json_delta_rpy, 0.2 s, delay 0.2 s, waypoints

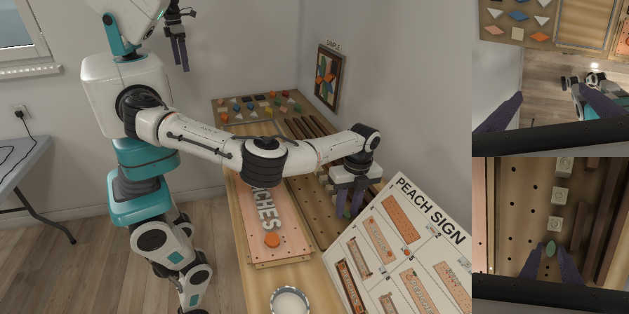R 523 -465 18, 0 0 -100, 96 -29 0, 34. L 290 340 321, 0 0 -100, 0 -100 0, 128. Base. Camera 26 -865 635, 30 77 -56, 91 -42 -8

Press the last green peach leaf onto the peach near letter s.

{"right": {"rotation": {"roll": -0.1, "pitch": -0.1, "yaw": 0.0}, "grip": 0.08}, "left": {"position": {"x": 0.5, "y": -0.2, "z": -0.1}}}
